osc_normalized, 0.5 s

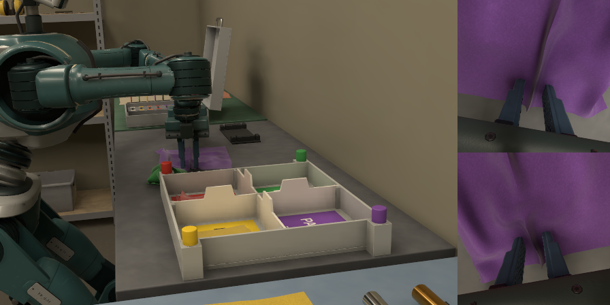R 375 9 13, 0 1 -100, 99 -16 0, 24. L 394 185 13, 0 0 -100, -100 5 0, 24. Base. Camera 232 -1376 401, 17 95 -25, 98 -19 -4

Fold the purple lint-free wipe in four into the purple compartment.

[0.002, -0.003, -0.006, 0.003, -0.005, -0.001, 0.64, 0.001, 0.000, -0.006, -0.003, -0.001, -0.001, 0.65, 0.000, 0.000, 0.000]
